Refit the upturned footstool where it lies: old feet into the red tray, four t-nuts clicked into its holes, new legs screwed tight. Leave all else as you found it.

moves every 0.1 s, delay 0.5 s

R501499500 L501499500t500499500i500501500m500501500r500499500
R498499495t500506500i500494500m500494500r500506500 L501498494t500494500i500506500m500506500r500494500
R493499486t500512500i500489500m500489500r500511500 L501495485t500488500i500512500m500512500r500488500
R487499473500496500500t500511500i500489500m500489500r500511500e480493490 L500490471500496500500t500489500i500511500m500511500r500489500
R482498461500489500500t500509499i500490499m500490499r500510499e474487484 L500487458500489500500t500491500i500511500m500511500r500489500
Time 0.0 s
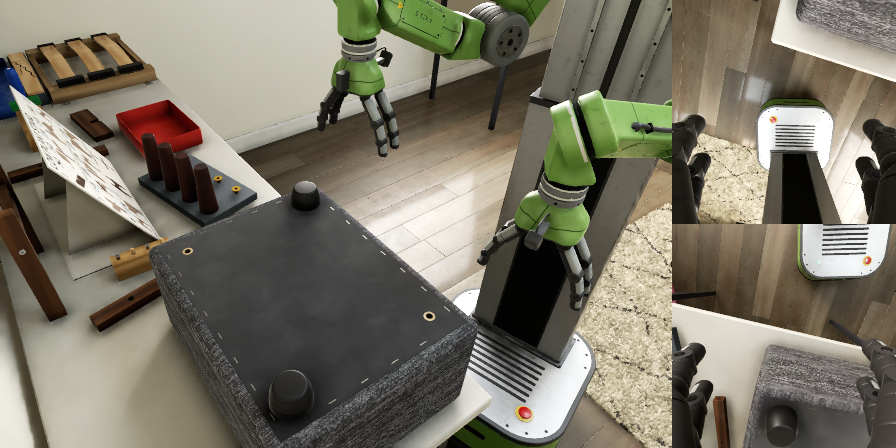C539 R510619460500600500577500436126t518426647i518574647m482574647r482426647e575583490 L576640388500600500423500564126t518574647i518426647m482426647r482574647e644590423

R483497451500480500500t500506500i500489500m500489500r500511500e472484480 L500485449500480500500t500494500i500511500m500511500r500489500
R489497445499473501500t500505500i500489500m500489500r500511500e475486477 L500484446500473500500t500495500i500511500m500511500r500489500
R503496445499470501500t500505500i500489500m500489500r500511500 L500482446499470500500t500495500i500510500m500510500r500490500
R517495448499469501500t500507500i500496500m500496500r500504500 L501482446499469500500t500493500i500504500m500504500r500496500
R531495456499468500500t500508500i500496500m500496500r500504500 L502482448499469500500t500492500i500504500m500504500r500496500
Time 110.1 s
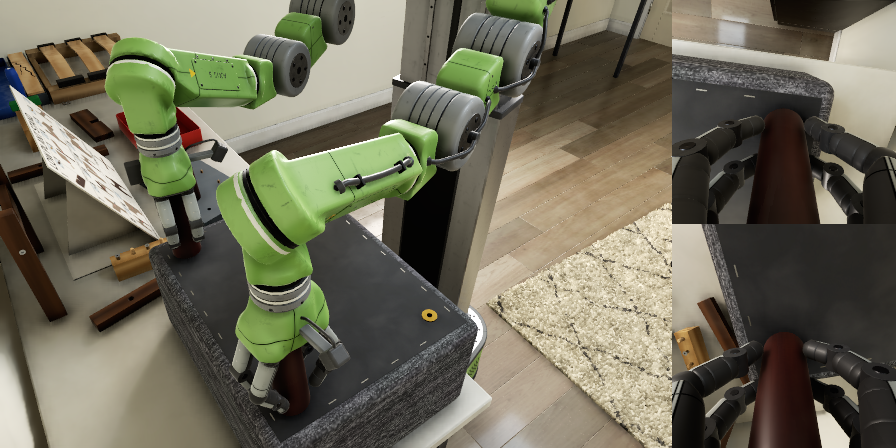C539 R439628402500600500562500422032t519476647i518524646m482524646r482476646e474587467 L486629334500600500441500419032t519524647i518476646m482476646r482524647e533579395

R501499502500438500500e502473503 L500499501500438500500e498501498
R500499501500437500500 L501499501501437500500
R501499501499438500500 L501498501501437500500
R501500501499438500500 L501499502500438500500
R500499502500438500500 L501499502500438500500
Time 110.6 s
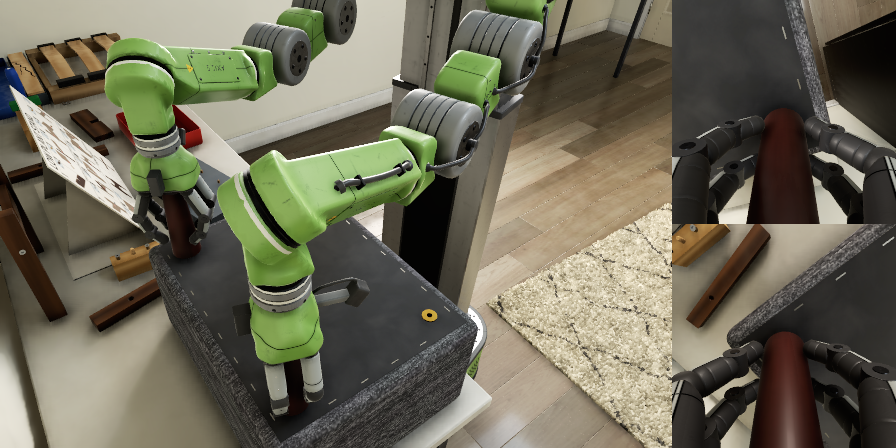C539 R439628402500600500598500522032t519476647i518524646m482524646r482476646e475582468 L486629334500600500548500412032t519524647i518476646m482476646r482524647e533582395

R500499502500437500500e499496498 L501499502500437500500e499501499
R500499501500438500500 L501499501500438500500
R501500501500437500500t500505500i500496500m500496500r500504500e499501498 L501498501500437500500t500495500i500505500m500504500r500494500e499500499
R501499501500437500500 L501498501500437500500
R501499502500437500500t500505500m500496501r500504501e499502499 L501499502500437500500t500495500m500504500r500494500e499499499
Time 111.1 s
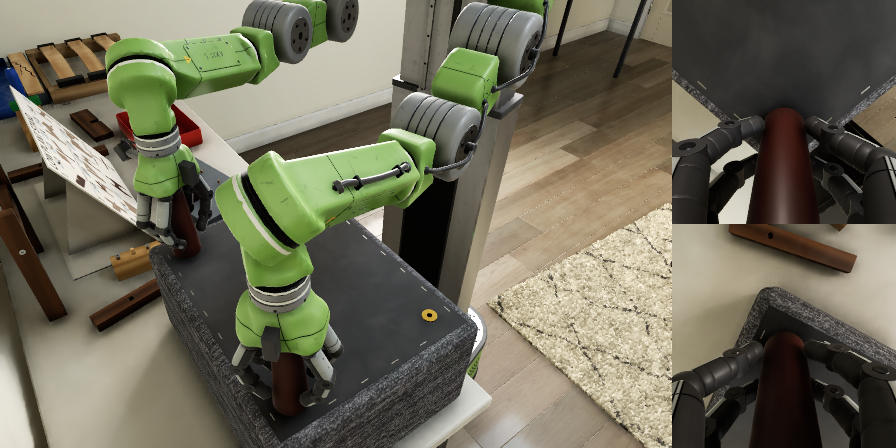C539 R439628402500600500522500598032t519476647i518524646m482524646r482476646e475573470 L486629334500600500600500505032t519524647i518476646m482476646r482524647e532583394

R500498502499438500500t500501499i500496500m500496500r500504500 L500499502500438500500t499500500i500499500m500504500r500499500
R500500502500464500500m500501500r500499500 L501499502500464500500i500499500m500504500
R500500501500512500500t500504499i500496499m500495498r500506498 L501499501500512500500t500496499i500505499m500504499r500494498
R500500501500548500500t500513496i500486495m500484494r500517494 L500500501500548500500t500487496i500516495m500514495r500483494
R500500501500561500500t500519493i500478490m500474489r500526489 L500499501500561500500t500481493i500525490m500522490r500474489
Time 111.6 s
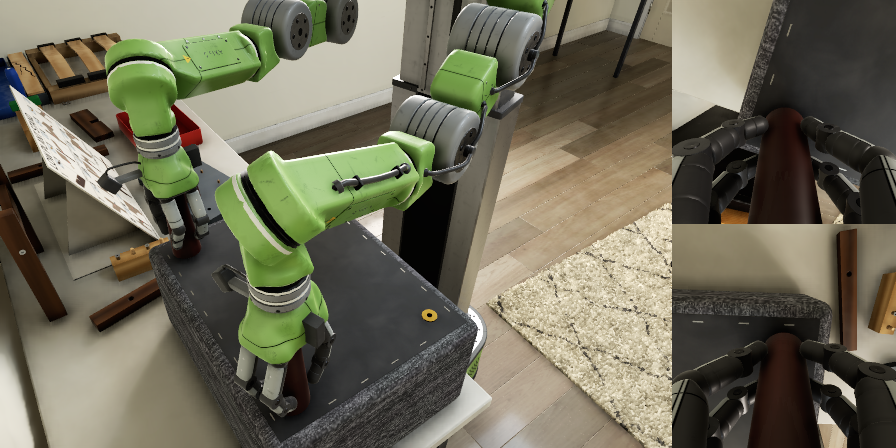C539 R439628401500600500422500562025t519480647i518521646m482521647r482479647e475572469 L486628334500600500539500592025t519520647i518480647m482480646r482520647e532583394

R500499501500563500500t500520491i500473487m500471486r500529486 L501499502499563501500t500479490i500528486m500526487r500470485
R500499501500563500500m500472487 L501499501499563501500t500480491i500528487m500526487r500471486
R500499501500563500500r500527487 L500499501500563500500
R500499502500563501500t499518492 L500498502500563499500t499482492
R500499501500563501500 L500498502500563500500
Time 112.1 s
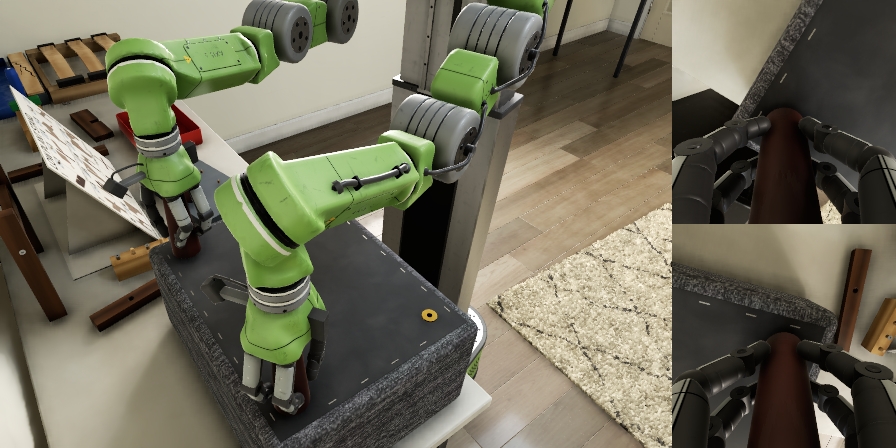C539 R439628402500600500437500578019t519483646i518518646m482518646r482482646e475575469 L486629334500600500558500582021t519518646i518481646m482483646r482517646e532583394

R500499501500562500500e498505497 L501499502500563500500e499500499
R500499502500562500500 L501499502499562500500
R500499502500562501500 L501498502499562500500
R500499501500562501500 L501499502500562500500
R500499501500562500500 L501499502500563500500
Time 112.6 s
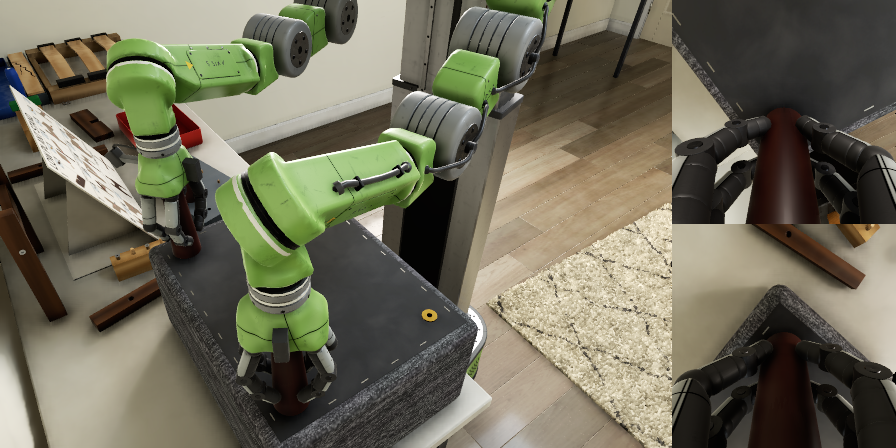C539 R439629401500600500544500590018t520484645i518518646m482518646r482483646e475581469 L486629334500600500598500482019t520517646i518482646m482483646r482516646e532582394

R500499502500563500500 L501499502499563500500
R500499502500563500500 L501499502499563500500
R500499501500563501500 L502498501500563500500
R500499501500563500500 L502499501500563500500
R500499501500563500500e498504496 L502499501499562500500
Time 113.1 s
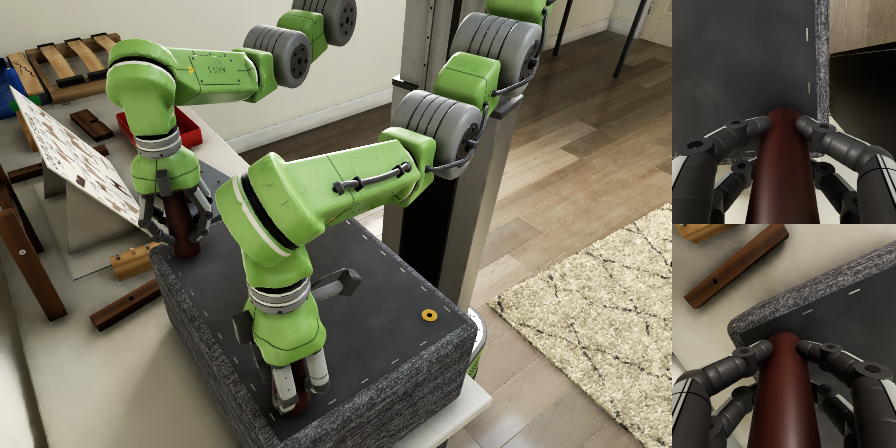C539 R439629402500600500600500500018t520484645i518518646m482517646r482483646e474585468 L486629334500600500527500404019t520517646i518482646m482483646r482516646e532581394

R500499501500563500500e499499498 L501499501499563500500e500496500
R500499501500563500500 L501499501500563500500
R500499502500563500500e499499498 L501499500500563500500e499498498
R500499501500562500500 L501499500500563501500
R500499501500562500500 L501499500499563501500i501529486m501526487
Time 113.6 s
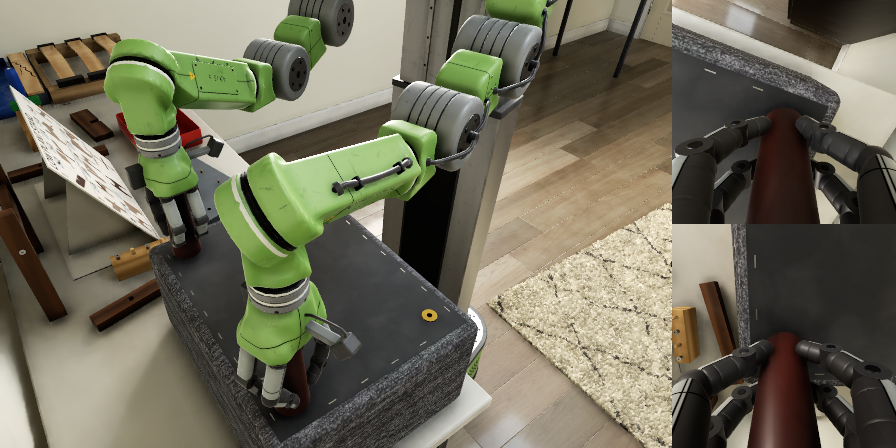C539 R439629402500600500543500410018t520484645i518518646m482517646r482483646e474590467 L486629334500600500425500434019t520517646i518482646m482483646r482516646e533578395

R500499501500562500500t499509497i500486495m500486495r500514495 L501499500499562501500t499491497i500515495m500514495r500485495
R500499501500563500500t500501500i500500501m500500501r500501500 L501499500500562500500t500499500i500500501m500500501r500499500e500487500
R500499501500549500500t500499500i500501500m500501500r500499500 L501499500500549500500t500501500i500499500m500499500r500501500
R500500501500525500500i500502500m500501500r500499500 L500499501500526500500t500501500i500499500m500498500r500501500
R500500501500507500500t500499499i500502499m500502499r500499499 Lt500501499i500498499m500498499r500501499
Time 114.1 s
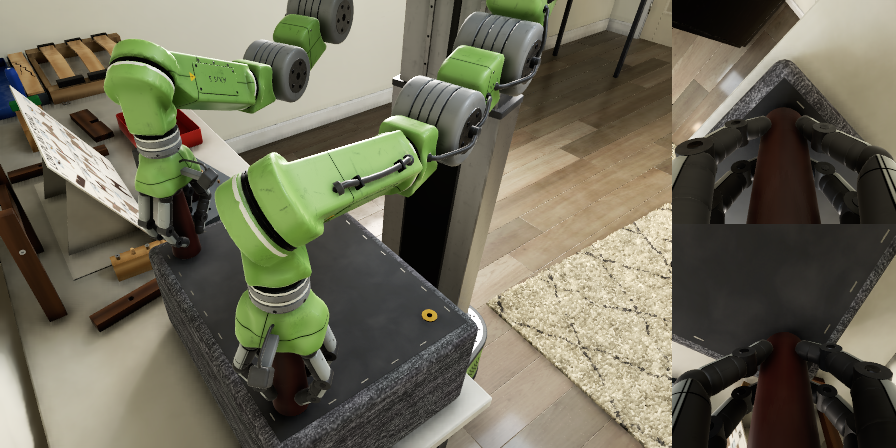C539 R439629402500600500437500422018t520484646i518518646m482517646r482483646e474591466 L486629334500600500408500540019t520517646i518482646m482483645r482516646e533577395

Rt500498499i500503499m500503499r500498499 Lt500502499i500498499m500498499r500501499
Rt500498500i500503500m500503500r500498500 Lt500503499i500497499m500497499r500502499
R501499502t500498500r500498500 L501499501i500498500m500497500r500502500
R501499502500486500500i500501500 L501499501500487500500t500501500i500499500r500502500
R501499502500463500500 L501499501500463500500m500500501r500501500
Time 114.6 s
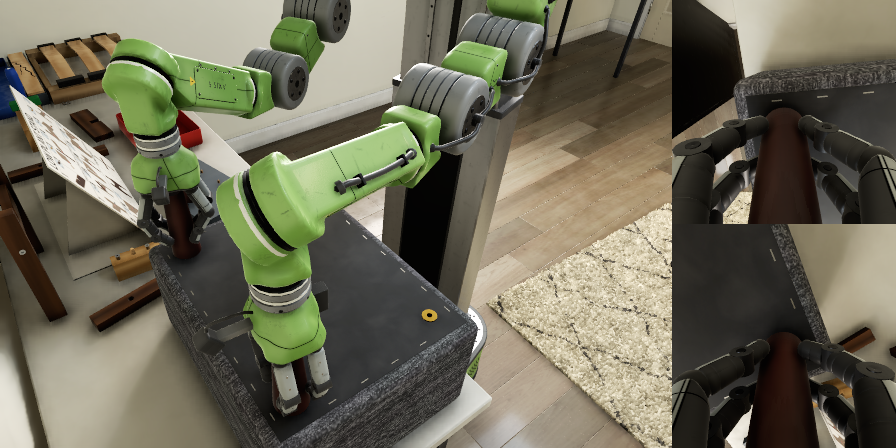C539 R438629402500600500402500479023t520481646i518520646m482520646r482480646e473593465 L486629334500600500453500588024t520519646i518479647m482480646r482520647e533573395

R501499501500445500500t499499500m500501500 L501499501500445500500m500501500
R501499501500438500500i500501500 L501499502500438500500r500499500
R501499501500437500500t499499501i500501501 L501499502500437500500
R500499502500437500500t499499501m500501500r500499501 L500499502500437500500t499501500m500499500r500501500
R500499502500438500500i500501501 L500498501500438500500
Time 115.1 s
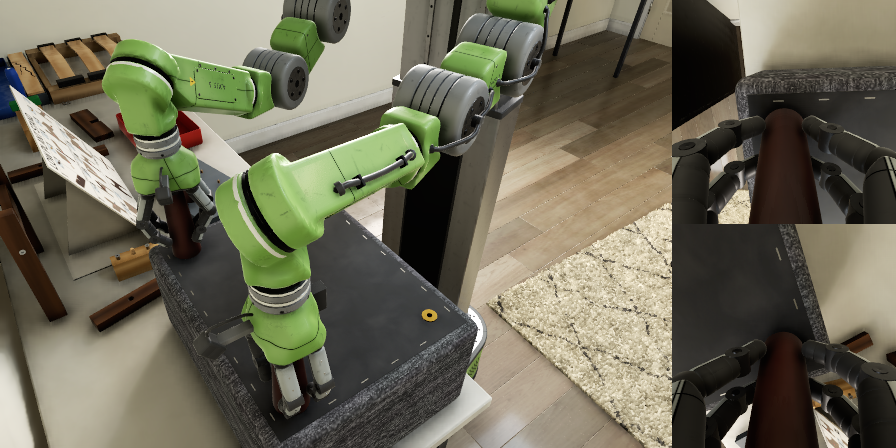C539 R438629402500600500410500457029t520478646i518523646m482522646r482477646e473593466 L486629334500600500434500575029t520522645i518477646m482477646r482522646e533574395

R500499501500438500500t500499500 L501499501500438500500
R501499501500437500500 L501499501500437500500t500501501i500500501m500499501
R501499501500438500500 L501499502500437500500t500501501r500501500
R501499501500438500500 L500498502500437500500i500499501
R501499502500437500500 L501499502500437500500
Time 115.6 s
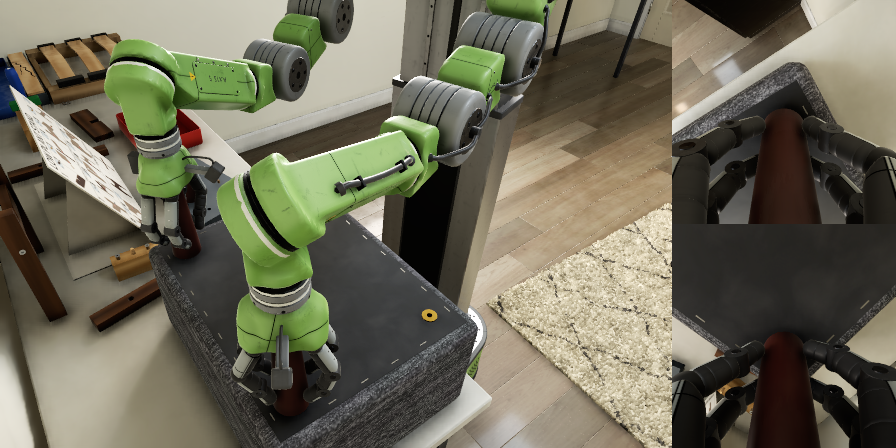C539 R438629402500600500499500400031t518477647i518524647m482524646r482476647e474589467 L486629334499600500404499474030t519523645i518477646m482477646r482523646e533578395

R500499502500437500500 L501499501501438500500t499500500
R500499502500438500500 L501499501501438500500
R500499501500438500500 L500499501500437500500
R500499501500438500500 L501500502500437500500
R501499501500437500500 L501499502500438500500
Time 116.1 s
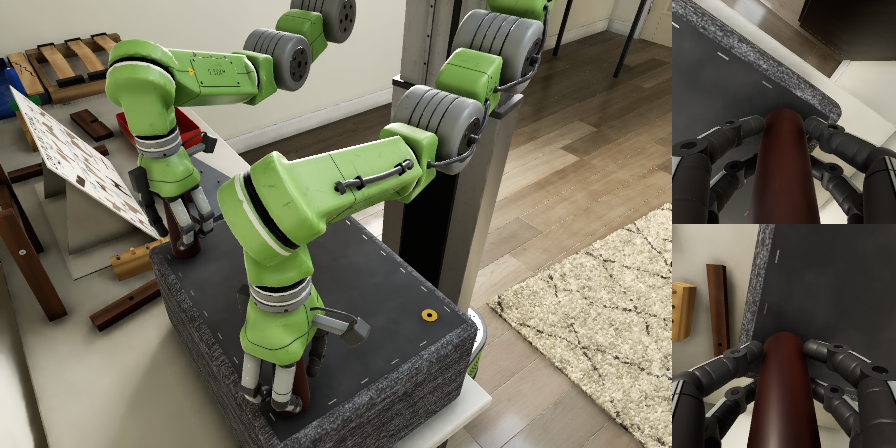C539 R439629402500600500590500457032t519476647i518524647m482524646r482476647e475584468 L486629334499600500483499401032t519524646i518476647m482476647r482524646e533581395

R501499501500437500500e501474502 L501498501500438500500e499501499
R501499501500437500500 L501499502501437500500
R501499502499438500500 L501498502501437500500
R501500502499438500500e499497500 L501499502500437500500e499499498
R500499501500438500500e499501498 L500498501500438500500e499500499
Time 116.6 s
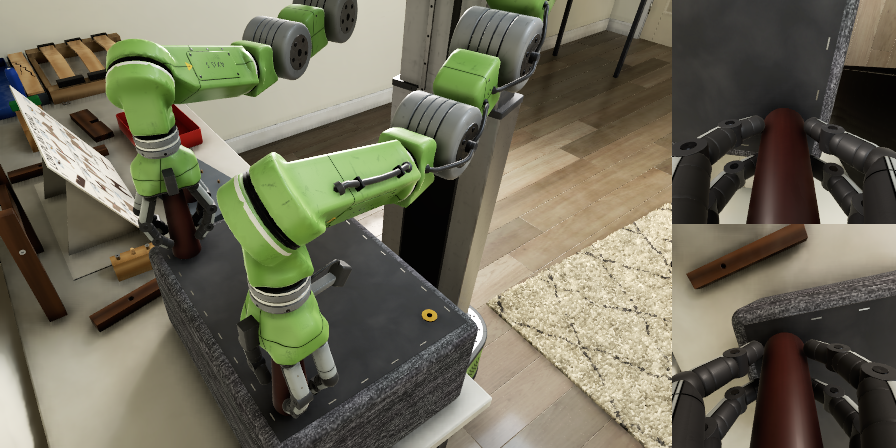C539 R438629402500600500578500562033t519476647i518524647m482524646r482476647e475579469 L486629334500600500581500441032t518524646i518476647m482476647r482524646e533582395

R500500501500438500500t500505500i500495500m500496500r500506500 L501500501500438500500t500496500i500506499m500505500r500496500
R500500501500438500500e499500498 L501499501500438500500e499500497
R500499501500438500500t500505500i500495500m500496500r500506500e499502498 L501498501500438500500t500496500i500505500m500505500r500496500e499499500
R501499502500437500500i500495500m500499500r500501499 L501499502500437500500t500501500i500499500m500505500r500496500
Rt500499500i500494500m500501500 Lt500496499i500505499m500506498r500495499
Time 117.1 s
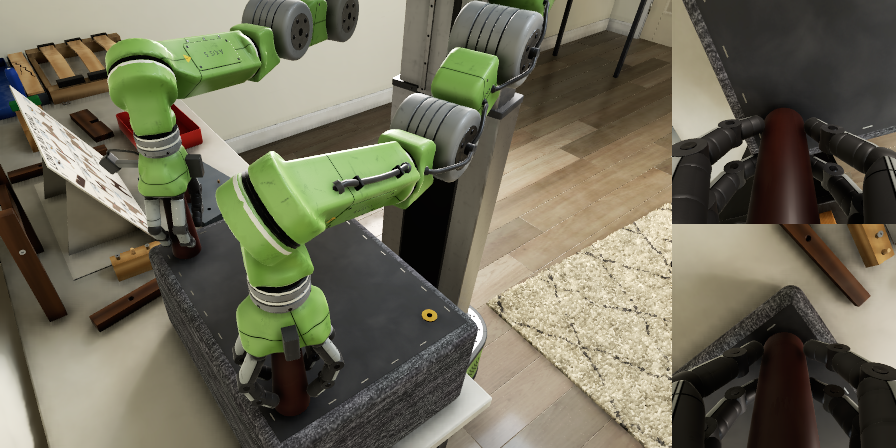C539 R439629402500600500478500597033t519476647i518524647m482524646r482476647e475572470 L486629334500600500588500548032t518524646i518476647m482476647r482524646e532583394

R500500502500508500500t500504498i500493497m500494498r500509497 L500499502500508500500t500488496i500517494m500516494r500485495
R500500501500543500500t499512495i500483493m500483494r500520493 L500499502500544500500t500481493i500526489m500524489r500477490
R501499502500556500500t499517493i500478490m500477491r500525490 L500499502500557500500t500486494i500520491m500518492r500482492
R501499502500558500500t500517493i500476489m500476490r500526489 L501498502500558501500t500485494i500522490m500521491r500480491
R500499501499558500500t500518492i500473487m500474488r500528487 L501498502499557501500t500483493i500525489m500523489r500477490
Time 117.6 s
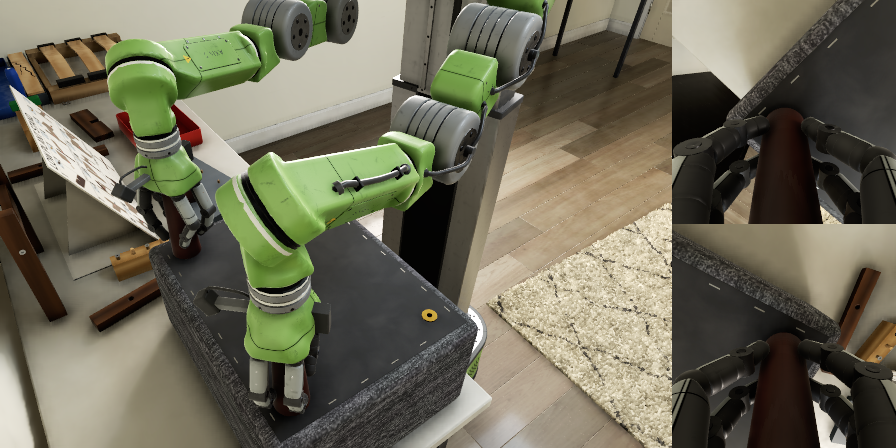C539 R439629402500600500406500534023t519480647i518519647m482521646r482479647e475572470 L486629334500600500508500600026t518522647i518480647m482482647r482519646e532583394

R500499502500558501500t499518492i500472486m500473487r500529486 L501498502499558500500t499482492i500527487m500526487r500474488
R500499502500558501500 L501498502499558500500
R500499501500558500500 L501498502500558500500r500475488
R500499501500558500500e497504497 L501498502500557500500e498498498
R500499501500558501500 L501498502500558499500
